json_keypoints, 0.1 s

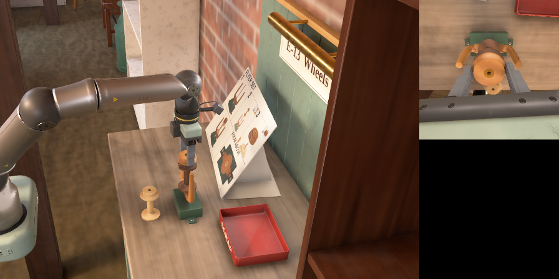R 597 -113 191, 0 0 -100, 9 -100 0, 52. Camera 349 -1200 957, 23 81 -54, 97 -26 3
{"arm": {"points": [597.7, -112.2, 311.2, 594.4, -76.5, 191.1, 600.6, -148.5, 191.3]}}

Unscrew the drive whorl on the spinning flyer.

{"arm": {"points": [597.8, -112.0, 311.1, 593.8, -68.9, 191.0, 601.2, -155.8, 191.3]}}
